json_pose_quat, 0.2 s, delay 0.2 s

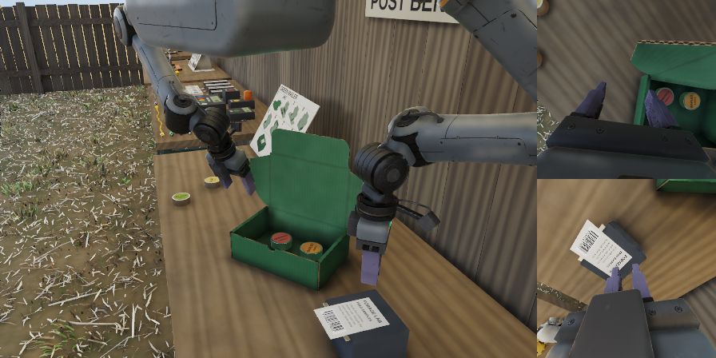R 180 -159 143, 0 -1 -100, 87 50 -1, 22. L 213 305 149, 42 13 -90, 30 -95 0, 70. Base. Camera -356 -536 611, 57 72 -40, 78 -63 -2
{"right": {"position": [0.180, -0.159, 0.143], "rotation": [0.001, 0.501, 0.865, -0.004], "gripper": 0.022}, "left": {"position": [0.213, 0.305, 0.149], "rotation": [0.036, -0.963, -0.146, -0.222], "gripper": 0.070}, "base": [0.000, 0.000, 0.000]}

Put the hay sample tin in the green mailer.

{"left": {"position": [0.224, 0.396, 0.131], "rotation": [0.030, -0.969, -0.148, -0.193]}}
